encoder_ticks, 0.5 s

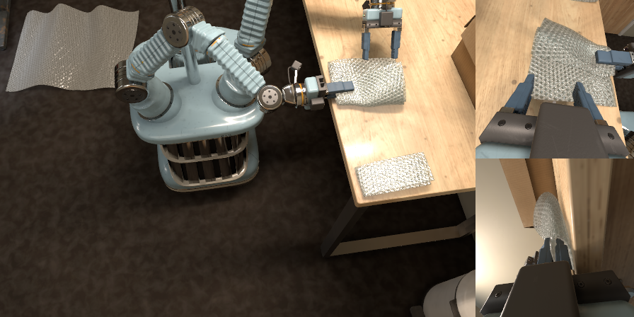R joints -90 55 -49 84 130 54 -22, 324 446 884, 0 100 0, 0 0 -100, 8. L joints 39 -22 -25 88 29 80 -78, 245 550 908, 74 -8 -67, -11 -99 0, 70. Torso joints 241. Camera 950 89 1930, -40 2 -91, 14 99 -4
1028,2677,1494,3006,3532,2661,1796,8,2496,1797,1760,3054,2376,2963,1166,70,241

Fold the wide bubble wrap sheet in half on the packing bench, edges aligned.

1028,2678,1495,3007,3529,2660,1801,0,2493,1789,1747,3113,2378,2919,1133,69,241
